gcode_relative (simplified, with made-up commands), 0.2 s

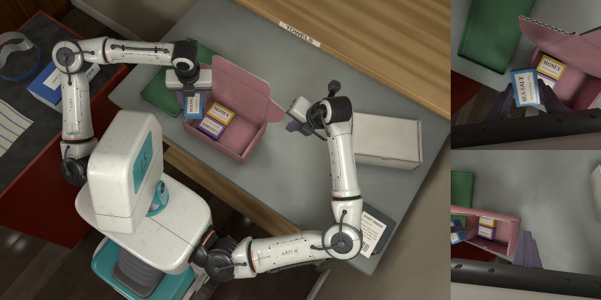R 478 -206 172, 10 34 -93, 3 -94 -34, 0. L 407 101 122, 0 -1 -100, 54 -84 1, 56. Base. Camera -35 -298 1204, 31 20 -93, 53 -85 0

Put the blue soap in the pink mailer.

T1 G91 G1 X0.0 Y0.0 Z0.0 A0.0 B0.0 C0.0 S4.3
T2 G91 G1 X-1.2 Y-35.6 Z-1.2 A0.0 B0.1 C-7.9 S52.7
